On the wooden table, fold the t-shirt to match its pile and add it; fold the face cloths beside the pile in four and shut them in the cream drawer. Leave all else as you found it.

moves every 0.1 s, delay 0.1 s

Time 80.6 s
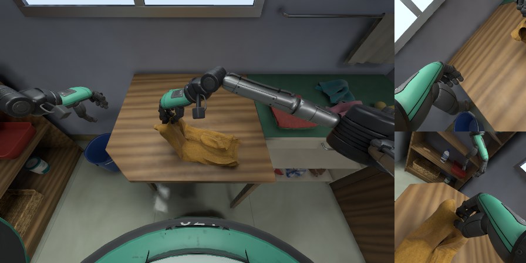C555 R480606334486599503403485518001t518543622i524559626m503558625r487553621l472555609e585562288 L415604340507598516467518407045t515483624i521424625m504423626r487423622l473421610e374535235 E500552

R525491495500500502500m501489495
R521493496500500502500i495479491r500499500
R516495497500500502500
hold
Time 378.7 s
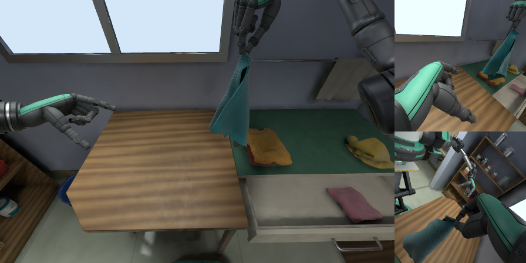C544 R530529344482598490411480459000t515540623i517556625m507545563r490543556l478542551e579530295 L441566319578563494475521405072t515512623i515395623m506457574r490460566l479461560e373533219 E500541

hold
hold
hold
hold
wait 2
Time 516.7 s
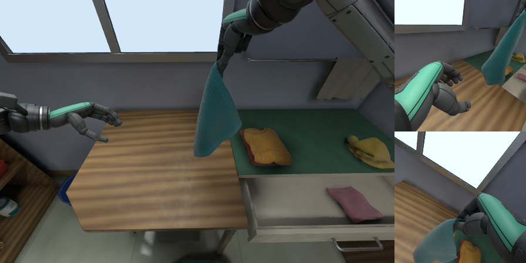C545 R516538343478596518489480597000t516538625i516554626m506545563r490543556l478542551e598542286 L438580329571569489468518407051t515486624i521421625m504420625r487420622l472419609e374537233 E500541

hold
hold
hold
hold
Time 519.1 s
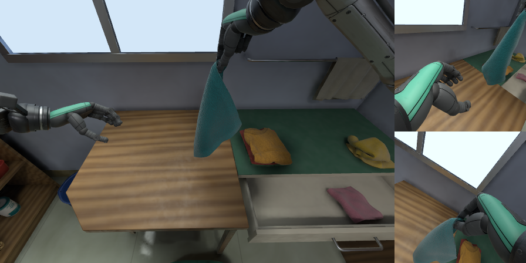C545 R516538343478596518489480597000t516538625i516554626m506545563r490543556l478542551e598542286 L438580329571569489468518407051t515486624i521421625m504420625r487420622l472419609e374537233 E500541

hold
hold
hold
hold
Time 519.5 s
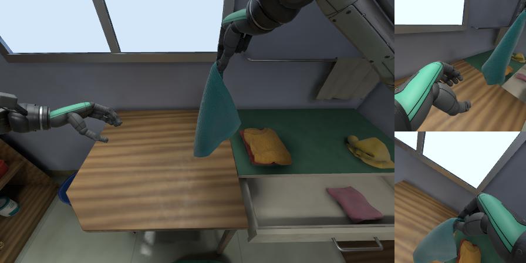C545 R516538343478596518489480597000t516538625i516554626m506545563r490543556l478542551e598542286 L438580329571569489468518407051t515486624i521421625m504420625r487420622l472419610e374537233 E500541

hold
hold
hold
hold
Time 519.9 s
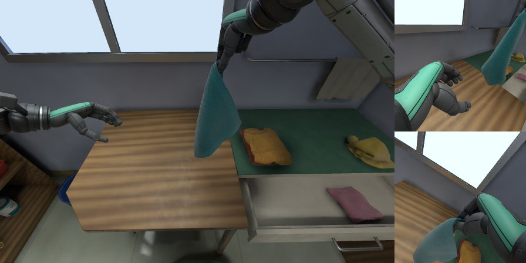C545 R516538343478596518489480597000t516538625i516554626m506545563r490543556l478542551e598542286 L438580329571569489468518407051t515486624i521421625m504420625r487420622l472419610e374537233 E500541

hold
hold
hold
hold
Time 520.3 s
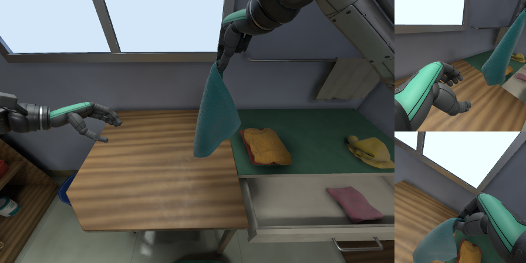C545 R516538343478596518489480597000t516538625i516554626m506545563r490543556l478542551e598542286 L438580329571569489468518407051t515486624i521421625m504420625r487420622l472419609e374537233 E500541

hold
Li500499500m500501500
Lt500505501i499493501m500510496r500505498
Lt500515501i497484501m501525483r501520489l502514498
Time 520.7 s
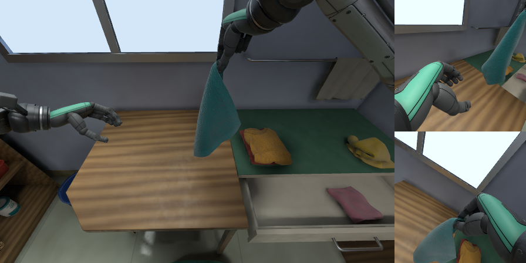C545 R516538343478596518489480597000t516538625i516554626m506545563r490543556l478542551e598542286 L438580329571569489468518407051t515486624i521421625m504420625r487420622l472419609e374537233 E500541

Lt500522500i495481500m501532464r502538467l505533486
Lt500521498i495484498m502525459r502533452l506540465
Li497489498m501511469r502518461l504526455
Li499494498l502510468
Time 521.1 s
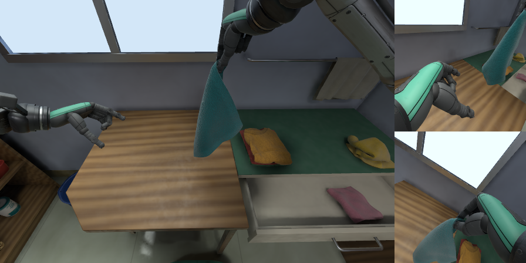C545 R516538343477596518489480597000t516538625i516554626m506545563r490543556l478542551e598542286 L438580329571569489468518407065t515507624i516401626m505454591r489457590l477452595e374537233 E500541

Lm500500494
Lr500499495l501500495
Lr500500498l500500498
Lr500500498l500500498
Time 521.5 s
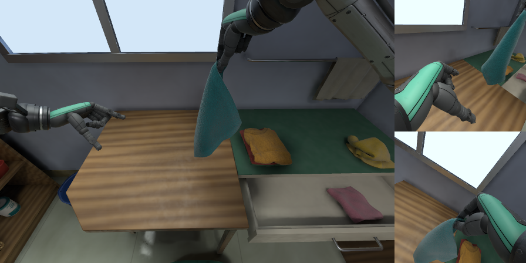C545 R516538343478596518489480597000t516538625i516554626m506545563r490543556l478542551e598542286 L438580329571569489468518407070t515512623i515398625m506456575r490461569l479462562e374537233 E500541

Lt500497501i500498500r500500499l500500499
R500500501500504501500 L501500500500499500500t500498501
R499501502499508501500 L503500499500498499500t500495501i500501500r500499499l500499499
R497501503498511502500 L504501498499496498500i500502501
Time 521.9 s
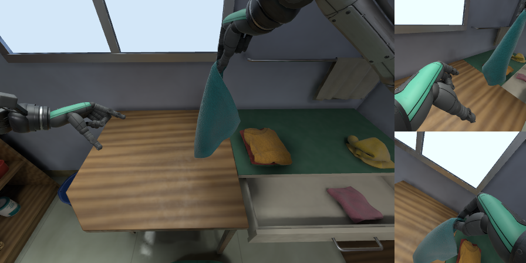C545 R516538343477596518492480598000t516538625i516554626m506545563r490543556l478542551e598542286 L439580329571569489469518407069t515511623i515397625m506456575r490460567l479462560e374537233 E500541

R497501504497514502500 L505501497499495498500t500497501i499504501
R497502504497516502500 L505500497499495498500t500495501i500505501
R497503504497517502500 L506500497499495497500i500505500
R497502504497517502500 L506501497498494497500i500504500
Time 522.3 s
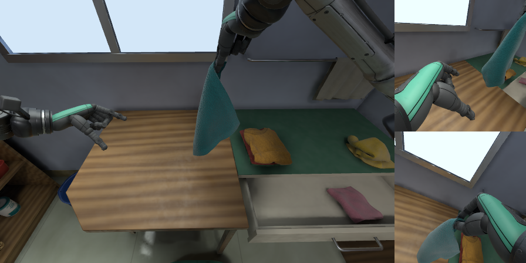C545 R515539345478596519512484598000t515538625i516554626m506545563r490543556l478542551e593541289 L441581329574567493475517405062t515506625i515402626m506456575r490460566l479461560e374535231 E500541

R497502504497516502500 L506501497498494498500t500497499i500503499
R497502504497516502500e486490507 L506501498499494498500t500492500i500504500
R498502504497516503500e490484505 L505501498499495497500t500496500i500504500
R498501504497516503500e491481504 L505501497499495497500t500496500i500506500
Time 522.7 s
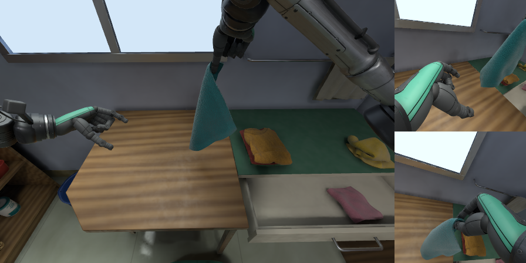C545 R514540347479596519536489593000t515538625i516554626m506545563r490543556l478542551e586538292 L443581328577564498484516402054t515500625i515407625m506456575r490460566l479461560e373534229 E500541

R498502504497516502500e490483504 L506501498499494498500t500495500
R497502504497516502500e489485504 L506501498499494498500t500492500i500505500
R497503504498516503500e487485504 L506501498499495497500t500497500i500505500
R497502504499516504500e488484503 L505501498499495497500t500497500i500505500
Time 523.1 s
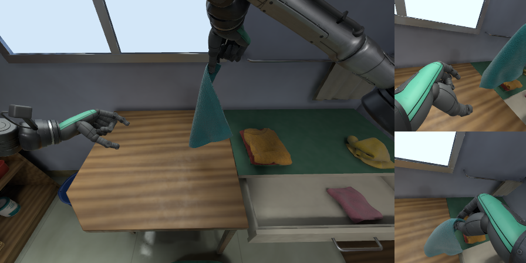C544 R513541349480596520558495581000t514538625i516554626m506545563r490543556l478542551e582531294 L446582327579561503493514401044t515494625i515413625m506456575r490460566l479461560e373533228 E500541

R498502504499516504500e490486502 L505501498498495497500t500498500i500504500
R498502504499516504500e489487502 L505501498498494497500
R498502504499516504500e487485502 L506500498499494497500t500498500i500503500
R497502504499516504500e487489502 L506501498499495497500t500498500i500502500
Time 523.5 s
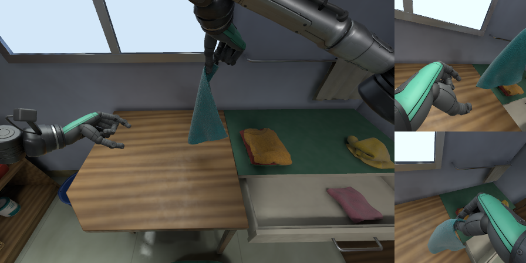C544 R512542351480595524576500565000t514539625i516554626m506545563r490543556l478542551e577525295 L448582327581558508502512401039t515491625i515418625m506456575r490460566l479461560e373532227 E500541

R497501504499516504500e487490501 L506501498499495496500t500497500i500503500
R498502504499516504500e487487501 L505501499499494496500t500497500
R498502504500516504500e489485498 L506501499499494497500t500496500i500502500
R497502503500516504500e487486500 L506502498499495497500
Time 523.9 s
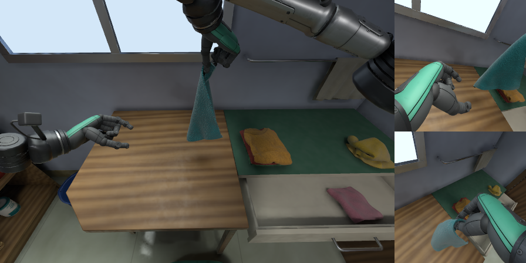C545 R511543353480594527589506545000t513539625i516554626m506545563r490543556l478542551e572520296 L451582326583553514511510401034t515488625i515421625m506456575r490460566l479461560e373532226 E500541

R498502503499516504500e484488500 L507501498499495497500i500503500
R497502503499516503500e486490499 L507500500499495497500t501488498i501514498m500500498r500500498l500500498
R497502504501516503500e485490499 L507501499499495497500t500497500i500502500m500500499r499500500l501500500
R497502504502516504500e486492499 L507501500499494497500t500495499i500504499r500500499
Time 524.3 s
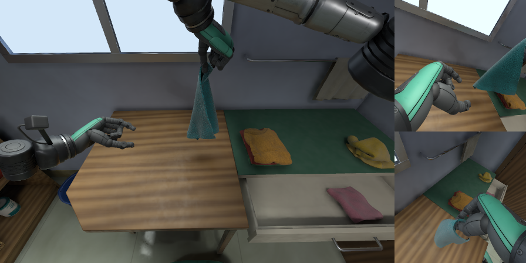C544 R509544355482593531597512522000t512539625i516554626m506545563r490543556l478542551e566515296 L453583326584550520519508402027t515483625i515426625m506456574r490460566l479461559e373533227 E500541

R497502503502516504500e486495499 L506502499499494497500t499502501i499495501m500500501r500500501l500500501e500498505
R497501503502516503500e486495499 L507500499500495497500t500501500e500498505
R498502503502516503500e485494499 L508501499500495496500t500501500i500498500e499503505
R497503503502516504500 L508501499500494496500
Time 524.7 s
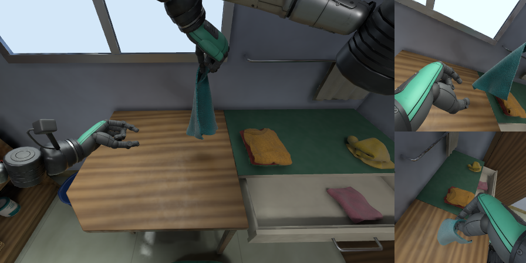C544 R508546357485591538599517498000t512539625i516554626m506545563r490543556l478542551e560512295 L456584326585546527527506404024t515480624i515426625m506456574r490460566l479461559e373533228 E500541

R496501504502516504500e484497499 L507501499500494497500t500499500i500502500
R497503504502516503500e484496498 L507501500499495497500t500496500i500504500
R497502504502516503500e484496497 L508501500499495497500t500499500i500499500
R498501503501511503500 L508501499500495497500t500497500i500502500
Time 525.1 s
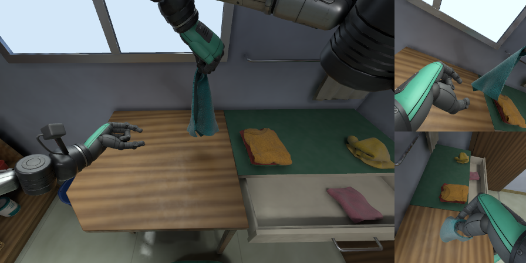C544 R507547358491590544594522475000t511540625i516553626m506545563r490543556l478542551e553511295 L459584326584542533535503407023t515479624i515427625m506456574r490460566l479461560e373536230 E500541

L508502499500495497500t500500501i499500500
R500499500501501500500 L506501499499496498500t500500501
Lt500501500
hold
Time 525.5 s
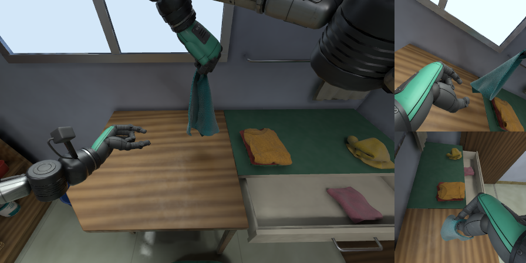C544 R507547359493589546591525465000t510540624i517553626m506545563r490543556l478542551e550510294 L462585326583539539542501409021t515478625i515428625m506456574r490460566l479461560e374539232 E500541

R500500500
hold
hold
hold
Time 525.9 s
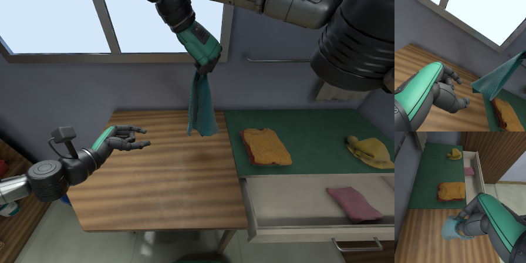C544 R506547359493589546591525466000t510540624i517553626m506545563r490543556l478542551e550510294 L462585326583539539542501409021t515478624i515428625m506456574r490460566l479461560e374539232 E500541

hold
hold
Rt510537480
hold
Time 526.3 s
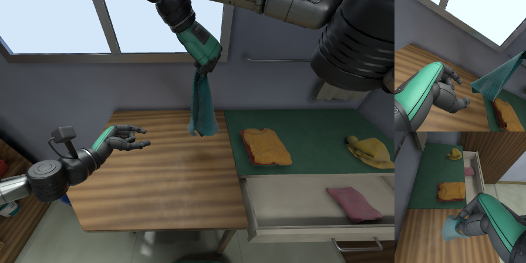C544 R507547359493589546591525466000t510541624i517553626m506545563r490543556l478542551e550510294 L462584326583539539542501409021t515478624i515428625m506456574r490460566l479461560e374539232 E500541

hold
hold
hold
hold
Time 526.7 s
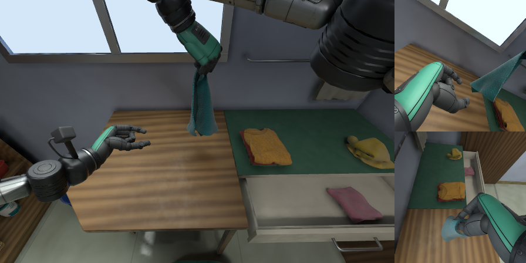C544 R507547359493589546591525466000t509541624i517553626m506545563r490543556l478542551e550510294 L462584326583539539542501409021t515478624i515428625m506456574r490460566l479461560e374539232 E500541

hold
hold
hold
hold
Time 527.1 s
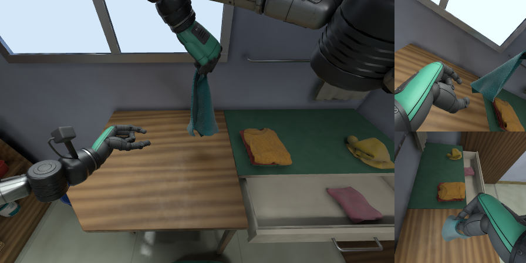C544 R507547359493589546591525466000t509541624i517553626m506545563r490543556l478542551e550510294 L462585326583539539542501409021t515478624i515428625m506456574r490460566l479461560e374539232 E500541

hold
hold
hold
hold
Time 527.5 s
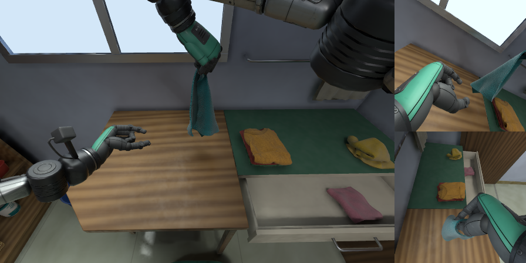C544 R507547359493589546591525466000t509541624i517553626m506545563r490543556l478542551e550510294 L462585326583539539542501409021t515478624i515428625m506456574r490460566l479461560e374539232 E500541

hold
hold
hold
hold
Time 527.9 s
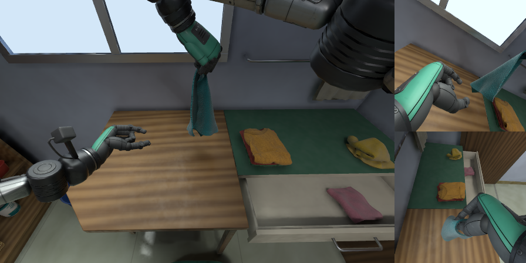C544 R507547359493589546591525466000t509541624i517553626m506545563r490543556l478542551e550510294 L462585326583539539542501409021t515478624i515428625m506456574r490460566l479461560e374539232 E500541

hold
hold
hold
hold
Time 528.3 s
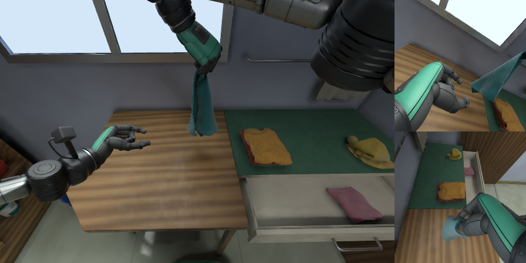C544 R507547359493589546591525466000t509541624i517553626m506545563r490543556l478542551e550510294 L462585326583539539542501409021t515478624i515428625m506456574r490460566l479461560e374539232 E500541

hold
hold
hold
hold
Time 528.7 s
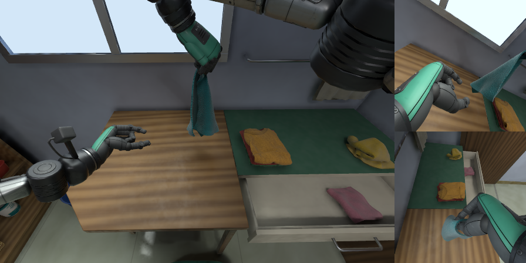C544 R507547359493589546591525466000t509541624i517553626m506545563r490543556l478542551e550510294 L462585326583539539542501409021t515478624i515428625m506456574r490460566l479461560e374539232 E500541

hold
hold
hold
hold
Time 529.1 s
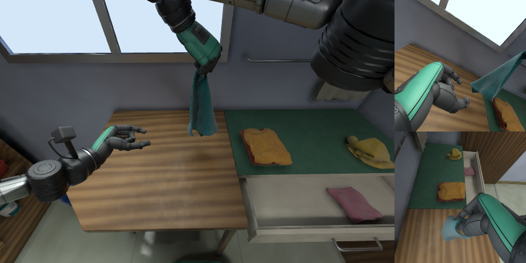C544 R507547359493589546591525466000t509541624i517553626m506545563r490543556l478542551e550510294 L462585326583539539542501409021t515478624i515428625m506456574r490460566l479461560e374539232 E500541

L501499500
L502498499501501499500
L505496499502502498500
L509494498503504497500
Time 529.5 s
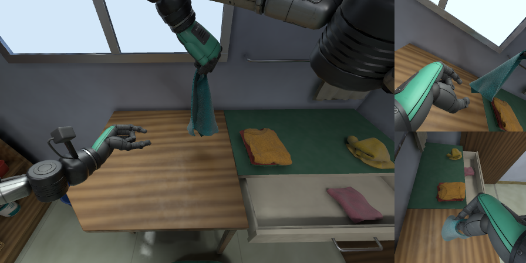C544 R507547359493589546591525466000t509541624i517553626m506545563r490543556l478542551e550510294 L463584326584538539541501409021t515478624i515428625m506456574r490460566l479461560e374539232 E500541

L512491497503506496500
L515489495503507495500
L518488493503509494500
L520488491503511494500
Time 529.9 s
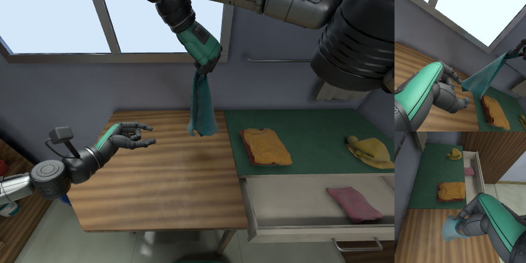C544 R507547359493589546591525466000t509541624i517553626m506545563r490543556l478542551e550510294 L469580324590530532533503406021t515478624i515428625m506456574r490460566l479461560e374541233 E500541

L521489488503512494500
L522491486502513495500
L522494485501514496500
L520497484500514498500
